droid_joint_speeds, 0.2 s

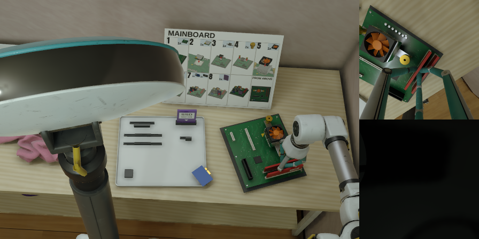R joints 114 74 -116 89 -85 80 -14, 523 -451 52, 2 0 -100, -88 -48 -2, 1, tips 0 -11 198, 3 4 199, -5 3 198. Torso joints 278. Base. Camera -144 -151 1472, 48 6 -88, 17 -99 3

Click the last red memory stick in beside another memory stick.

[0.02, 0.01, 0.03, 0.02, 0.00, 0.05, 0.01, 0.86, 0.000, 0.000, 0.000, 0.000, 0.000, 0.000, 0.000, 0.000, 0.000, 0.000, 0.000, 0.000, 0.00]
